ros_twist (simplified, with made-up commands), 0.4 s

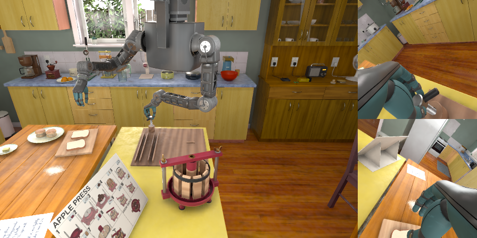R 391 -398 1202, 1 1 -100, 94 34 1, 36, tips 15 22 124, 24 72 126, 6 72 125, -10 40 66. L 4 -194 988, 1 0 -100, 10 100 0, 17, tips 15 -30 124, 24 -62 125, 6 -62 125, -10 -40 63. Base. Camera 1208 697 1692, -79 -43 -44, -48 88 0

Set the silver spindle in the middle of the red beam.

right_twist: {linear: {x: 0.000, y: 0.000, z: 0.000}, angular: {x: 0.00, y: 0.00, z: 0.00}}
right_gripper: {position: 0.036}
right_thumb: {thumb_x: 0.000, thumb_y: 0.000, thumb_z: 0.000}
right_index: {index_x: 0.000, index_y: 0.000, index_z: 0.000}
right_middle: {middle_x: 0.000, middle_y: 0.000, middle_z: 0.000}
right_ring: {ring_x: 0.000, ring_y: 0.000, ring_z: 0.000}
left_twist: {linear: {x: 0.000, y: 0.001, z: 0.042}, angular: {x: 0.00, y: 0.00, z: 0.00}}
left_gripper: {position: 0.002}
left_thumb: {thumb_x: 0.000, thumb_y: 0.000, thumb_z: 0.000}
left_index: {index_x: 0.000, index_y: 0.004, index_z: -0.001}
left_middle: {middle_x: 0.000, middle_y: 0.005, middle_z: -0.001}
left_ring: {ring_x: 0.000, ring_y: 0.000, ring_z: -0.008}
cmd_vel: {linear: {x: 0.000, y: 0.000}, angular: {z: 0.000}}
